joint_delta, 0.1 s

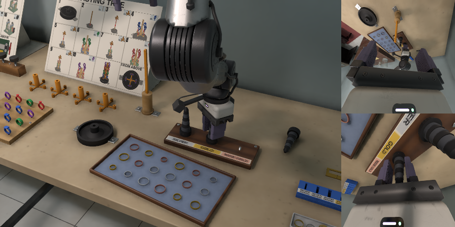R joints -35 6 0 97 5 -62 45, 122 -271 59, 0 0 -100, 70 71 0, 31. L joints 23 20 -62 118 46 -102 117, 279 13 319, -20 -18 -96, 67 -74 0, 94. Torso joints 727. Base. Camera -669 -430 670, 77 27 -57, 34 -94 0

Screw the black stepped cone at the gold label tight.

R501505493500501500491500 B500500500
